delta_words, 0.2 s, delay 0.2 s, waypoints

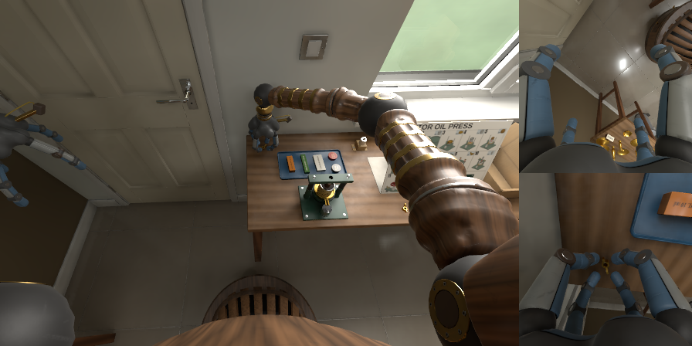R 20 825 680, 0 100 0, -56 0 -83, 37, tips 0 -29 179, 28 0 179, 0 28 179, -29 0 179. L -629 539 362, 0 100 0, 100 0 5, 195, tips 0 110 179, 110 0 179, 0 -110 179, -110 0 179. Base. Camera 854, 0 84 53, 100 0 0

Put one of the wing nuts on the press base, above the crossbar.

R down 11 near 1 tipaway 0 open 1t500500499i501500500m500501500r500500500 L right 0 tipaway 0 B500500500
